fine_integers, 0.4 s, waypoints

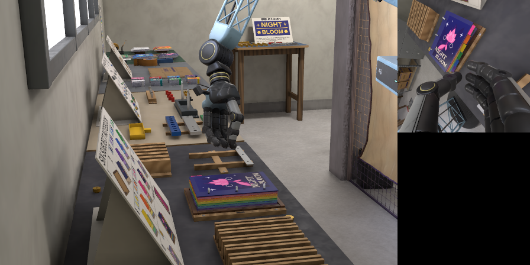R 637 151 122, -15 59 -79, 64 -56 -53, 7, tips 0 -16 176, 30 14 178, 0 14 178, -30 14 178. Camera 561 1594 526, 11 -96 -26, -99 -10 -2
63707,15128,12158,-23186,-9127,-1069,687,0,-1607,17577,3035,1362,17796,0,1410,17802,-3034,1383,17780

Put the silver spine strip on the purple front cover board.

63869,14558,12088,-23423,-9570,-1012,697,0,-1650,17593,3034,1394,17808,0,1271,17791,-3034,1347,17776
